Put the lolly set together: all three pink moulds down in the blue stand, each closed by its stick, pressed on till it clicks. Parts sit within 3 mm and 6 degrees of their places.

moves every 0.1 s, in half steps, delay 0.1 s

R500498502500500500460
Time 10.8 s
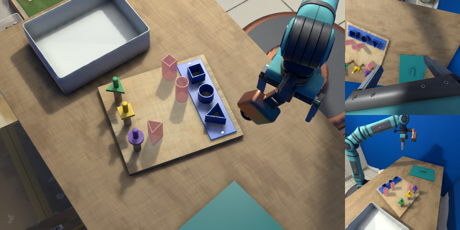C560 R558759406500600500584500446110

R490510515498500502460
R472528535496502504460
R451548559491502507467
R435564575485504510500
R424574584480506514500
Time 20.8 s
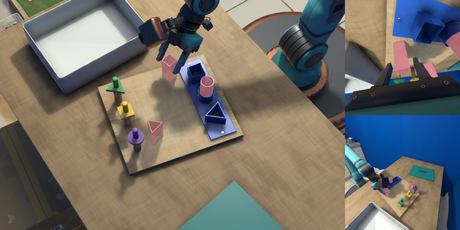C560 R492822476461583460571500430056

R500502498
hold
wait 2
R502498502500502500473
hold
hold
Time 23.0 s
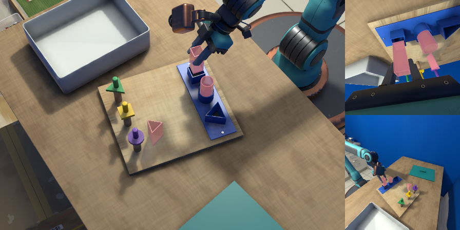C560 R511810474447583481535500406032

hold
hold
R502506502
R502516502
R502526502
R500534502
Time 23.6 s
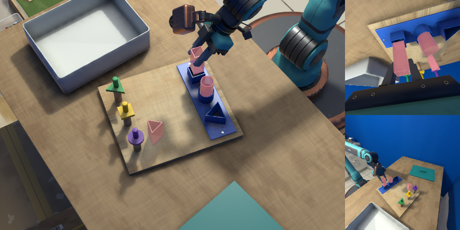C560 R511812474447583481535500406032

R500540502
R502542502
R502538502
R502530502
R502518502
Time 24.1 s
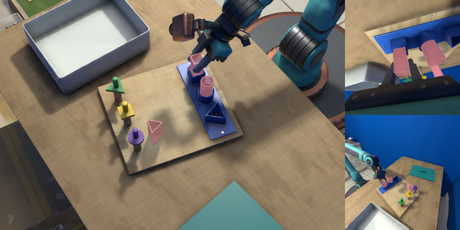C560 R511820475447583481535500406032

hold
hold
hold
R502498500500500498524
hold
hold
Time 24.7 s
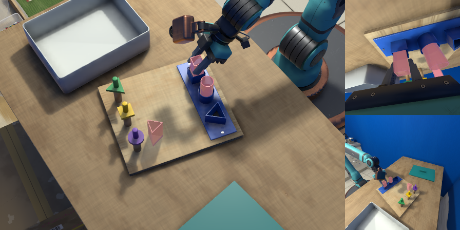C560 R511822475447583481535500406035

hold
R500492502
R500468502
R500436500
R497402492500508502500
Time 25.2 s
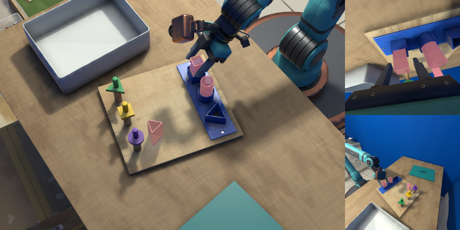C560 R511819474448583481535500406056

R490384479500516502500
R479392451500526502500
R466412422500530502500
R455450398500534502500
R450482384500534502500
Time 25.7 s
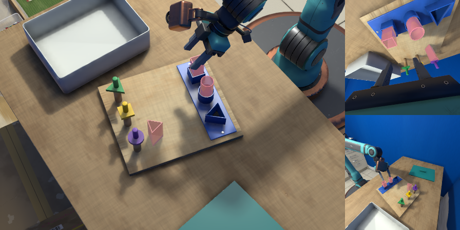C560 R507800466445583488522500402056

R449512380500536502500
R451530380500534504500
R451540380500534504500
R453544382500534504500
R454542388500532502500
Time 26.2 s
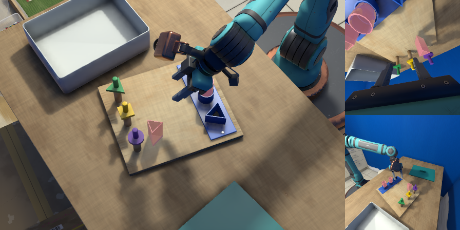C560 R496803442443582502497500400056

R459540397500528502500
R467532416500522502500
R475524435
R484514460
hold
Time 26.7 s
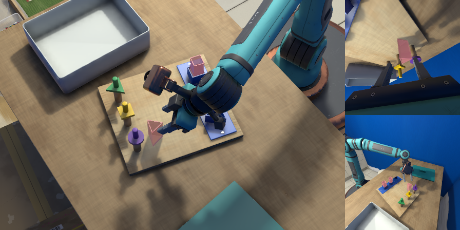C560 R489811424443581511481500402056

hold
hold
hold
R487518505
R473540507500502500500
R461554510
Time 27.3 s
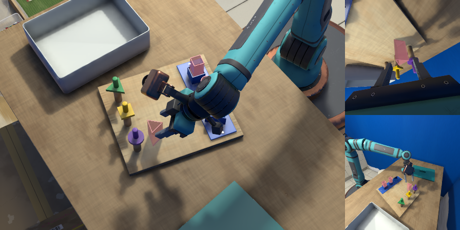C560 R487812422443581511481500402056

R461554510
R469544507
R477532506
R487518505
hold
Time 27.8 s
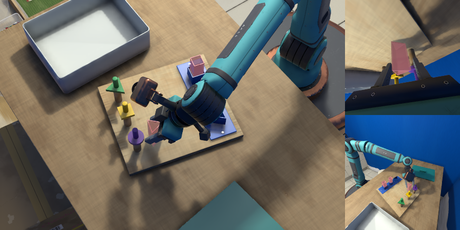C560 R480822424443581512480500402056

hold
hold
R502498502500500500478
hold
hold
hold
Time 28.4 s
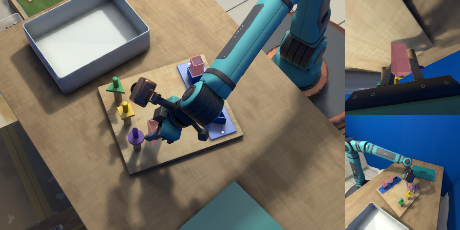C560 R480823424443581512480500402037

R506494501
R528476505
R553452512
R579430517
R592420520498498500500
R588434520500490500500
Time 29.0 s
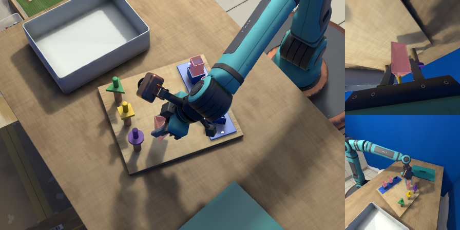C560 R486818425443581512480500402037

R576454520500478500500
R562474519500466500500
R552486518500456500500
R547492515500450500500
R547496515500448500500
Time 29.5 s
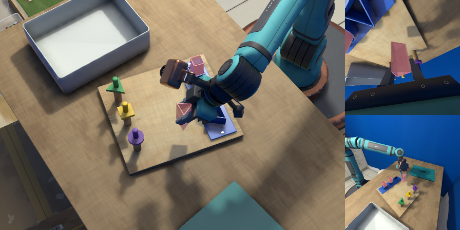C560 R501809429441581503496500400037

R547498515498446500500
R547500515498448500500
R546500517498448500500
R546500517500448500500
R548500517500446500500
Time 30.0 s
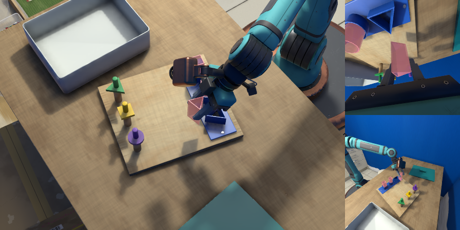C560 R510809431444581482532500405037

R548502517500446500500
R548502517498448498500
R548502517498448500500
R550502520498454500500
R548502519500460500500
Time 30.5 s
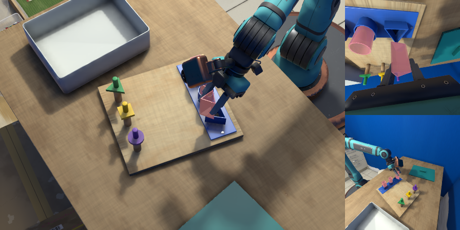C560 R520810435455581463564500423037

R534502516500474500500
hold
hold
R504498502
hold
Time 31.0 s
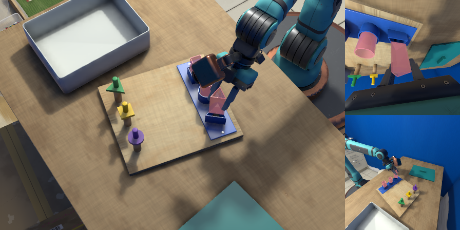C560 R526810437462581455577500436037

hold
hold
R500506500
R500516500502498500500
R500526500
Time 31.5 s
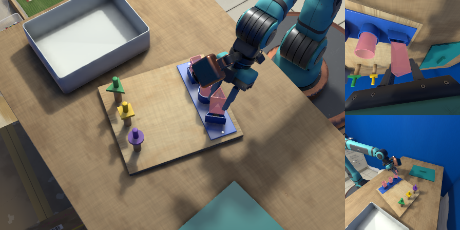C560 R526811437462581455577500436037

R502534502
R502540502
R502542502
R502538502
R502530502
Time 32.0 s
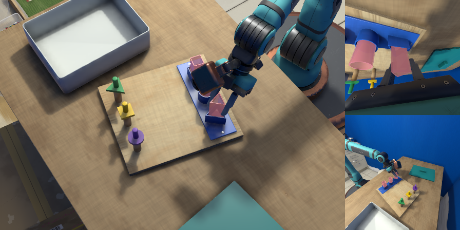C560 R526818437463581456577501436037

R502518502
hold
hold
hold
R500498502500500500519
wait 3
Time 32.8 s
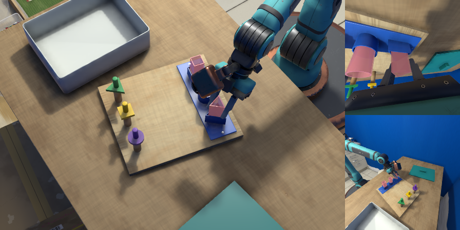C560 R526822437463581456577501436037

hold
R502498500
hold
hold
R498482500
R488452499500502500500
